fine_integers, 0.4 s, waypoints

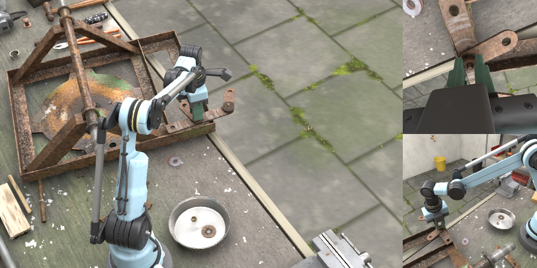R 338 311 85, 0 0 -100, 25 97 0, 18. Camera -148 -683 1299, 29 58 -76, 86 -50 -6
33785,31093,8478,3876,31135,-55,1776

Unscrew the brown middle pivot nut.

33700,31136,8378,-7914,30394,3,24
